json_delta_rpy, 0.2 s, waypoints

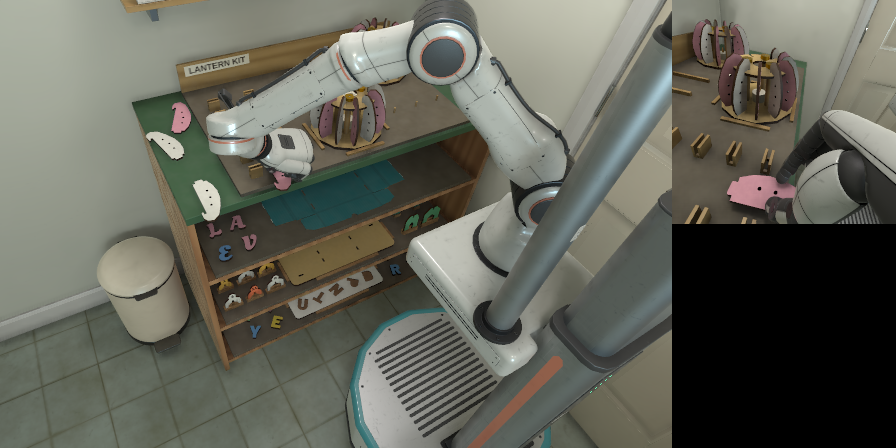R 534 319 912, 41 -6 -91, -14 -99 0, 11, tips 21 43 177, 22 85 178, 10 64 89, -14 61 80, -31 60 72. Base. Camera -261 678 1699, 54 -37 -75, -49 -87 7

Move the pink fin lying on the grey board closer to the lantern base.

{"arm": {"position": {"x": 0.5, "y": 0.0, "z": -5.1}, "rotation": {"roll": -0.4, "pitch": 0.1, "yaw": 0.1}, "grip": 0.00, "thumb": {"thumb_x": 1.0, "thumb_y": 13.0, "thumb_z": -3.0}, "index": {"index_x": 2.0, "index_y": -12.0, "index_z": -4.0}, "middle": {"middle_x": -0.1, "middle_y": 0.2, "middle_z": 0.5}, "ring": {"ring_x": -0.3, "ring_y": -0.3, "ring_z": 0.4}, "little": {"little_x": 0.1, "little_y": -0.1, "little_z": -0.1}}}
